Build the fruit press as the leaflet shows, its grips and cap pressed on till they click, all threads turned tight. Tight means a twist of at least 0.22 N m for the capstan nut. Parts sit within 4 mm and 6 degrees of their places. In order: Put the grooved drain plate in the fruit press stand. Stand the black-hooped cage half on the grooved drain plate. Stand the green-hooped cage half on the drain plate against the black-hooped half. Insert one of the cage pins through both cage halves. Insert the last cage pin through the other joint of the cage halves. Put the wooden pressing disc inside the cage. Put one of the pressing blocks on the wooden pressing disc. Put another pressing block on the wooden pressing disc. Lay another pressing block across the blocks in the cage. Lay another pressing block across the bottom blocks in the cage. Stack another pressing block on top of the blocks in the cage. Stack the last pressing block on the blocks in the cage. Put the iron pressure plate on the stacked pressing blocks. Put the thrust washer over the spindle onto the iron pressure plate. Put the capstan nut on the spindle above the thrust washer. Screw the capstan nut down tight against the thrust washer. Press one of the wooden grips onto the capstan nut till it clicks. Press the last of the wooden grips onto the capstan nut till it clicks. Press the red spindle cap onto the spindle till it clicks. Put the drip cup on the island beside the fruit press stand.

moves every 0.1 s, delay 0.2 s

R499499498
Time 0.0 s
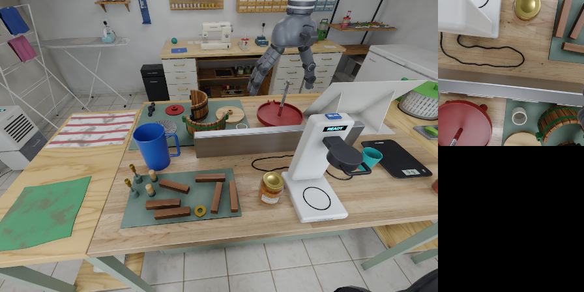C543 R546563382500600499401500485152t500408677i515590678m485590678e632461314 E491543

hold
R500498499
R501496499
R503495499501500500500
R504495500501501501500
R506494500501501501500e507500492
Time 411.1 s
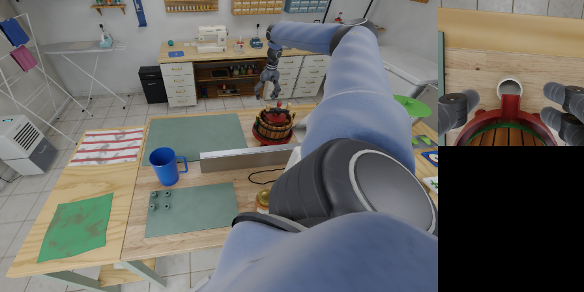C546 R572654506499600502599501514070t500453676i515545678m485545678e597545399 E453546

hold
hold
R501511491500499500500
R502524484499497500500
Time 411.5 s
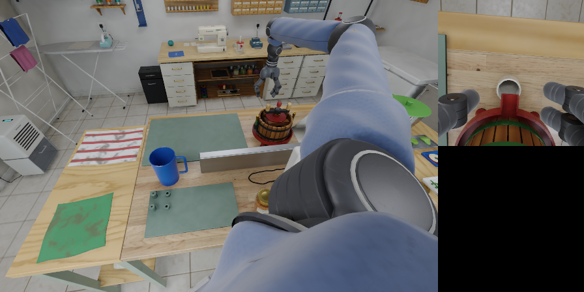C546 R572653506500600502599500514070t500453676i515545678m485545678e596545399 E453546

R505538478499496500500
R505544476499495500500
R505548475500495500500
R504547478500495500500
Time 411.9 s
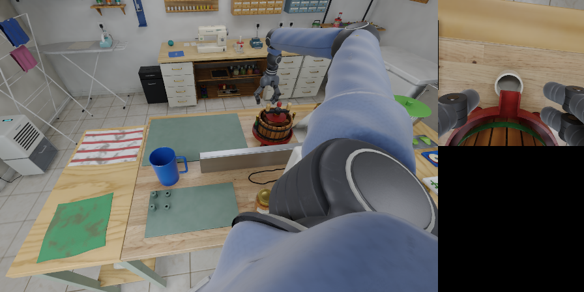C546 R573668499500600500598500519070t500453676i515545678m485545678e601550397 E453546

R502544486
R500540493500499501500e483510509
R500531497
R499521498
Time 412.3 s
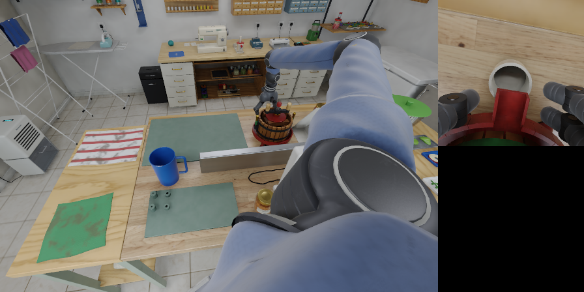C546 R574688494501600500597499523070t500453676i515545678m485545678e601555397 E453546

R500510497
hold
R501497498
hold
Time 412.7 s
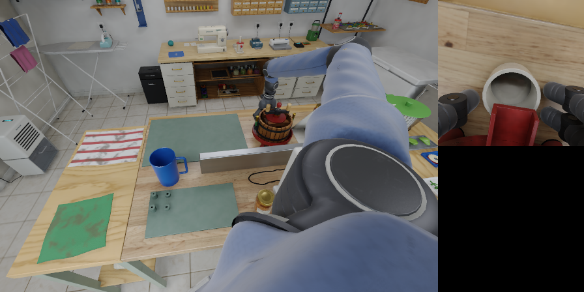C546 R574695493500600500597500524070t500453676i515545678m485545678e600557397 E453546

hold
hold
R499498499
R499498499
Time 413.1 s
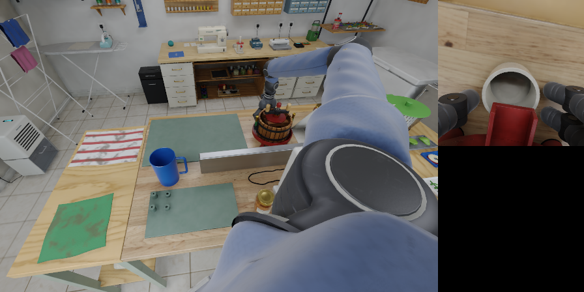C546 R574695493500600500597500524070t500453676i515545678m485545678e600557398 E453546

R499497499
hold
hold
hold
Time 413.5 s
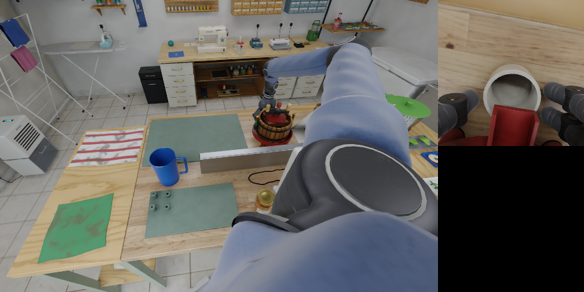C546 R574695494500600500597500524070t500453676i515545678m485545678e599557398 E453546

R504498499
R508498501
R509498501
R506498500
R503497499
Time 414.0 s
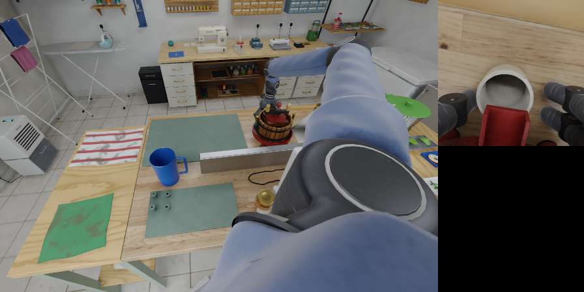C546 R576695495500600500597500524070t500453676i515545678m485545678e599557398 E453546

R501497499
hold
hold
hold
hold
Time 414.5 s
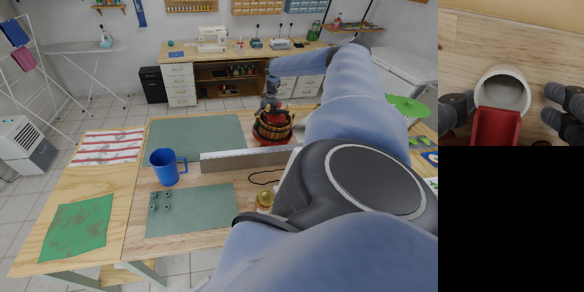C546 R577694495500600500597500524070t500453676i515545678m485545678e599557398 E453546

hold
R501498497
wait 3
R497492498
R494485498
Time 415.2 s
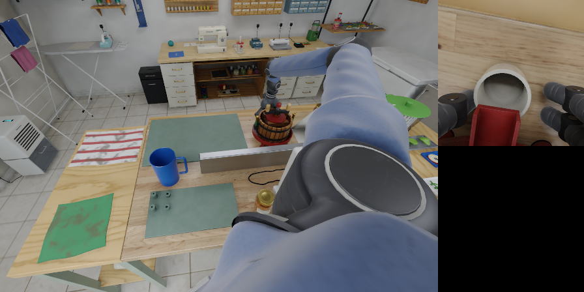C546 R577695495500600500597500524070t500453676i515545678m485545678e599557398 E453546

R495474500
R498466502
R500458506500502500500
R499455510499504500500
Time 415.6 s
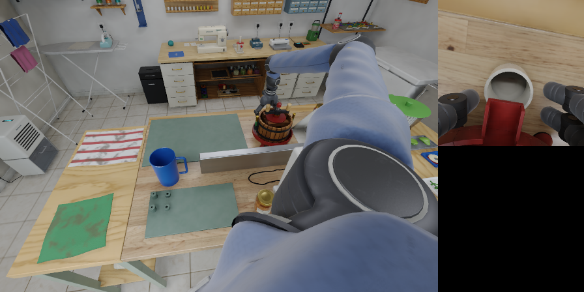C546 R576685495500600501597500524070t500453676i515545678m485545678e602555396 E453546

R498452512499504500500
R497452513500504499500
R498454512500504499500
R498457511500504499500e476486511
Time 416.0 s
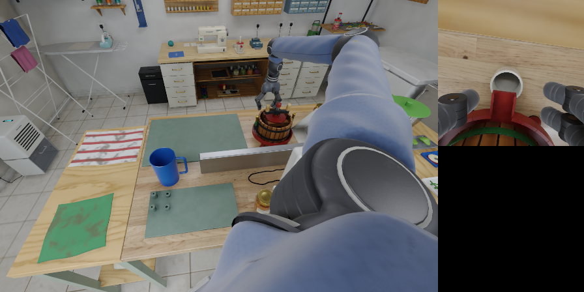C546 R575667501500600501598500518070t500453676i515545678m485545678e600551397 E453546

R499467508499503499500
R499475506500502500500
R500486501
hold
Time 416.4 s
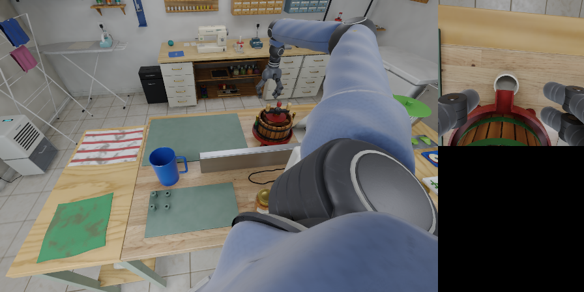C546 R575652506500600500599500514070t500453676i515545678m485545678e596545399 E453546

hold
hold
hold
hold
hold
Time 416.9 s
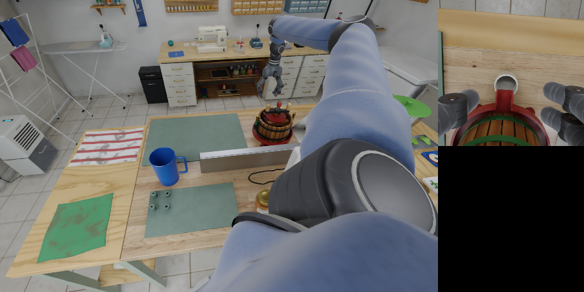C546 R575651506500600500599500514070t500453676i515545678m485545678e596545399 E453546

hold
hold
hold
hold
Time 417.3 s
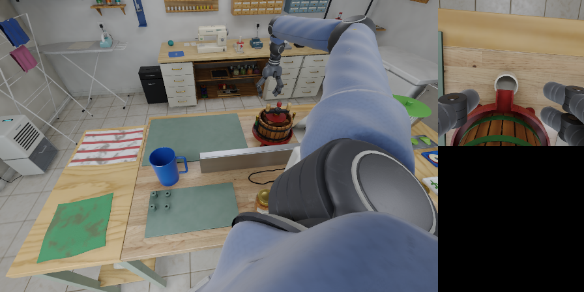C546 R575651506500600500599500514070t500453676i515545678m485545678e596545399 E453546

hold
hold
hold
hold
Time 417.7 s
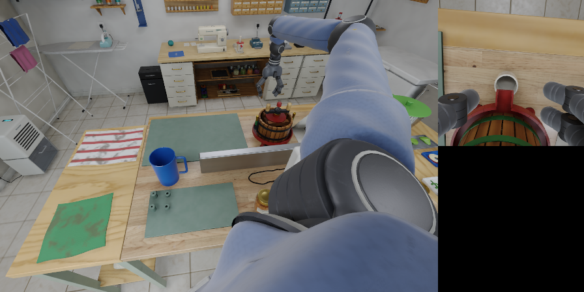C546 R575651506500600500599500514070t500453676i515545678m485545678e596545399 E453546

done
